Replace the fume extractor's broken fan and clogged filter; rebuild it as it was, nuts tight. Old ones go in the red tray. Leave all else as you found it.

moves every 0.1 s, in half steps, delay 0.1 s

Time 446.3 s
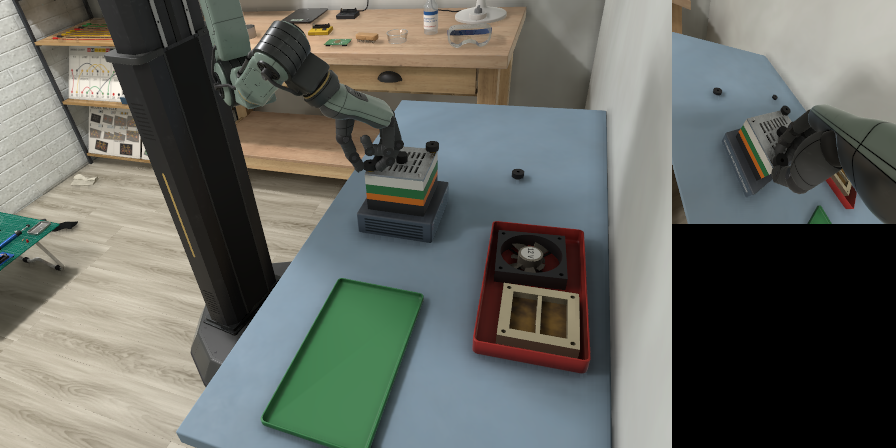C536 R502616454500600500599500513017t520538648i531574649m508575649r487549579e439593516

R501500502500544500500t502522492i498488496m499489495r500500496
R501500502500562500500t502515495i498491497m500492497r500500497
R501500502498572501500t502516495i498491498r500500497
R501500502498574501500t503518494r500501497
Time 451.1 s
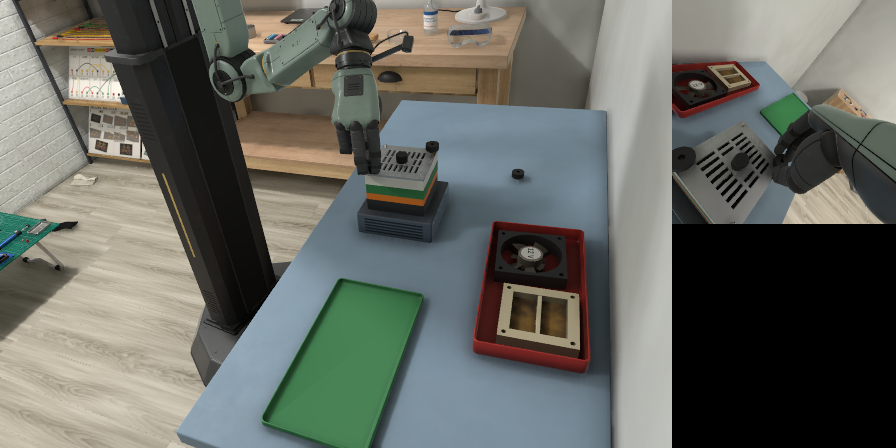C536 R503616455501600500484500401017t519537649i531573650m508574650r487550569e435593527

R500500500501460502500t501500500i500501500m500501500
R498500501500440500500i500502500
R500500500500432500500t500497500i500505500m500505500
R500500500502432499500t500495500i500506500m500506500r500499504
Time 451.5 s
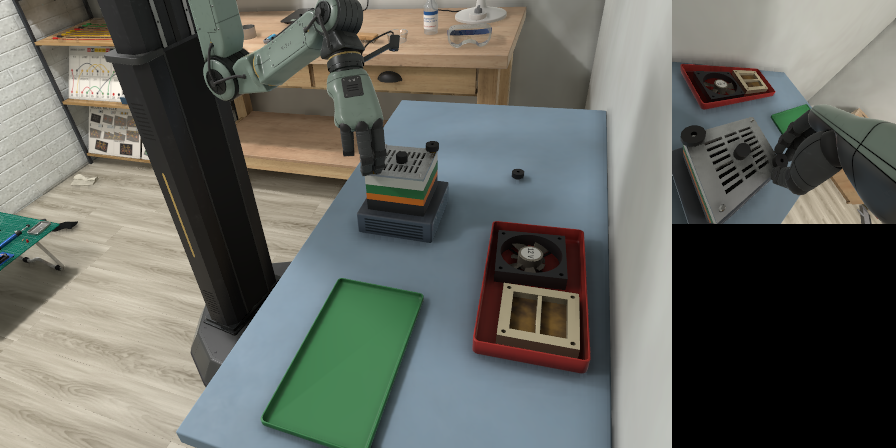C536 R502616455499600500516501401021t520536649i531576650m508575650r487549569e431593529

R500500500501434497500t500495500i500504500r500499507
R500500500499436498500t500498500i500501500m500502500r500499507
R497500499499438498500r500500506
R497500499499436498500t500501500
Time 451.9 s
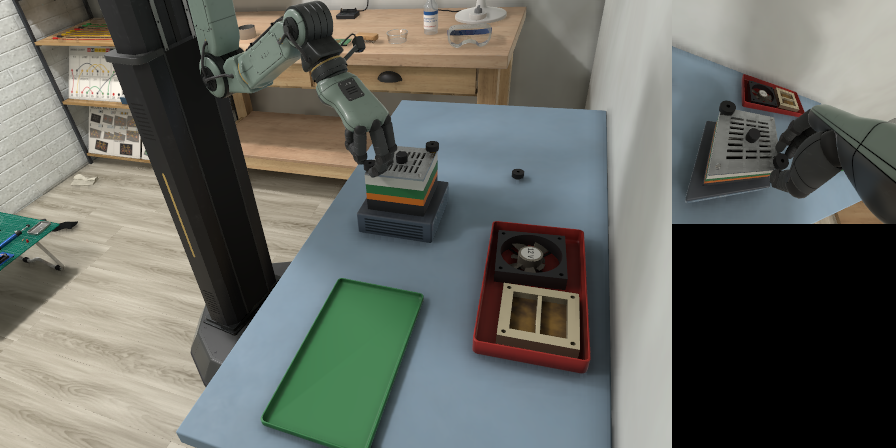C536 R503616455499600500561501421030t519531648i531580650m508581650r487548576e428593534

R500500500502436499500
R502500499502434499500i500498500m500499500r500500501
R501500497500430500500t500504500i500495500m500495500
R499500498500426500500i500494500
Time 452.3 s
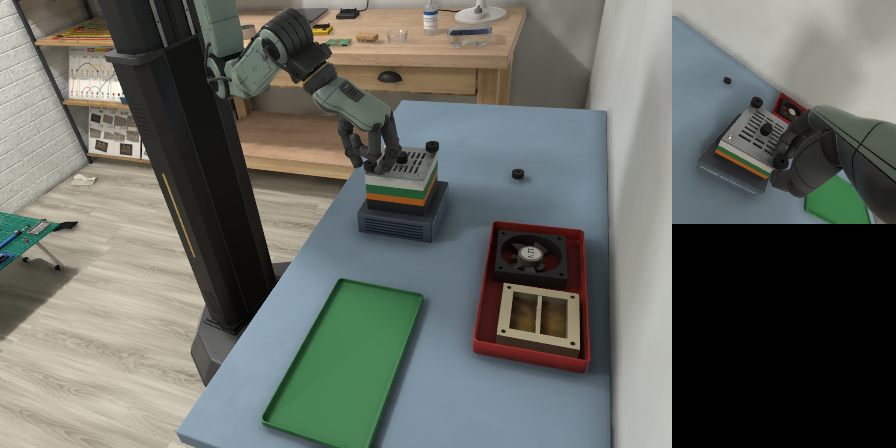C536 R503616455500600500592500460028t520532648i531579650m508580650r487548579e432593530

R499500498502430499500t500504500i500495500m500495500
R499500498503438501500t500503500m500496500
Rt500503501i500499500
R498500501503514501500t500504499i499496499m500498499
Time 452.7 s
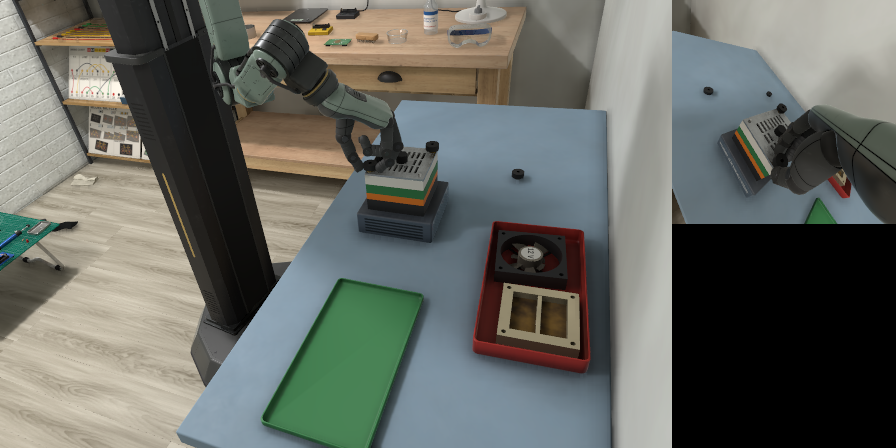C536 R503616454500600499600500508019t520536649i531575651m508574650r487548579e438593519

R499500503501552502500t501514496i498490497m500494497r500501497
R499500503500570500500t502520493i498487496m499490496r500500496
R499500503500574500500t502515495i498490497m500492497
R501500502500572500500t503514496r500500497
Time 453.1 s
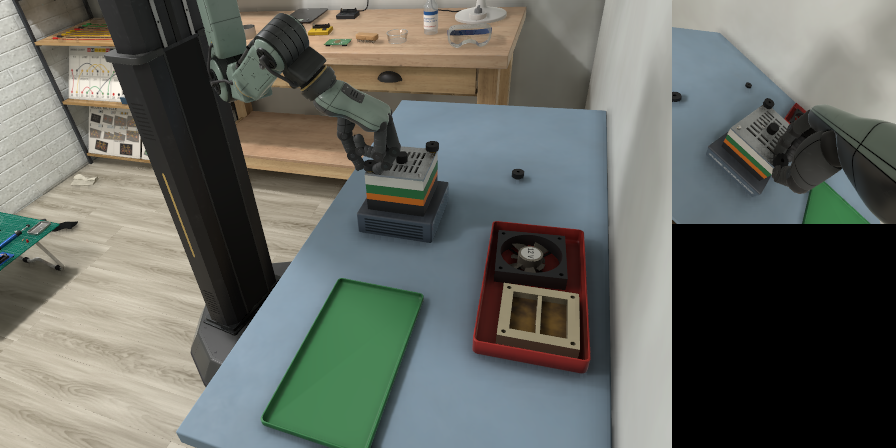C536 R502616454499600501595501469015t518539648i531573650m508573649r487549576e434593525

R500500500498568501500t503512497r500500497
R500498500498566501500t503511497i499492498m499494498r500500497
R499498503497564499500t503510497i499493498r500501497
R501500502497564499500t503509498m500495499r500501497
